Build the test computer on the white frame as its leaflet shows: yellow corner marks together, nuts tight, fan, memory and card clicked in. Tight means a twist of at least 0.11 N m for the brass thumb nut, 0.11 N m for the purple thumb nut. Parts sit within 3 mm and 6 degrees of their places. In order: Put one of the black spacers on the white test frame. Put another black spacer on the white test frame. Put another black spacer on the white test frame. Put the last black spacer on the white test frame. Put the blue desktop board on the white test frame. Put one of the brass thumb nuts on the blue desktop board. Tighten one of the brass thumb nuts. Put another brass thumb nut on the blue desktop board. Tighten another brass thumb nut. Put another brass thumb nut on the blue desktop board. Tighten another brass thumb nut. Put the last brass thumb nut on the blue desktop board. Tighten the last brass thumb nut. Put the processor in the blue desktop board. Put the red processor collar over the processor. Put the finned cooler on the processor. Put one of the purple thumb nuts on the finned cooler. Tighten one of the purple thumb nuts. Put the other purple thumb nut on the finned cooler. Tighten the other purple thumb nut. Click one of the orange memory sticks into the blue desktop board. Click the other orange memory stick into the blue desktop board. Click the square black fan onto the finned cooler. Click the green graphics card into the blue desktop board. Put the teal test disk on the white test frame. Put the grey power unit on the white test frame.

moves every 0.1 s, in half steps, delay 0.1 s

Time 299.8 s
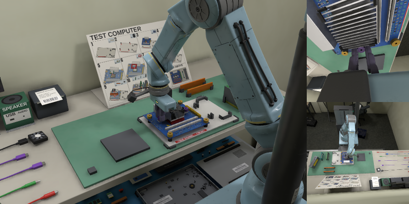C530 R500644468500600501546500411016e531536417

R499500502500512500500
R500500500500498500500
hold
hold
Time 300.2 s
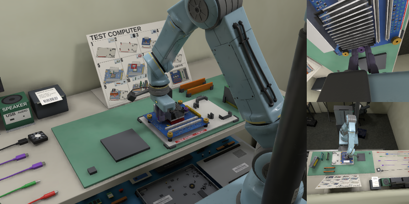C530 R501644468500600501544500410016e530536417

hold
hold
R502500501500518500500
R502500501500534500500
R502500501500528500500
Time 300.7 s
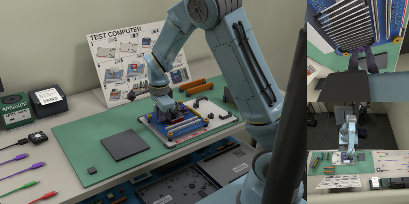C530 R501644468500600501536501407016e530536416

hold
hold
R500500500500500500510
R500500500500500500505
